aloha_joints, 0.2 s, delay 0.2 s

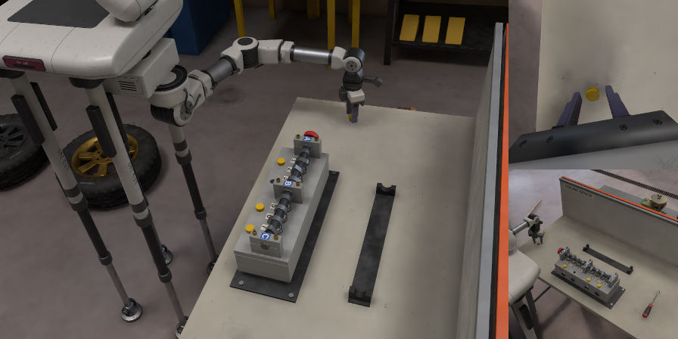R joints -78 89 92 77 90 88 151, 707 386 846, 0 -1 -100, 50 -86 0, 44. Torso joints 614. Base. Camera 1005 -1088 1997, -32 66 -68, 93 34 -11
[-1.363, 1.548, 1.609, 1.342, 1.578, 1.532, 2.634, 0.40, 0.614, 0.000, 0.000, 0.000]

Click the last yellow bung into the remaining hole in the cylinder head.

[-1.363, 1.548, 1.609, 1.342, 1.578, 1.533, 2.634, 0.11, 0.614, 0.000, 0.000, 0.000]
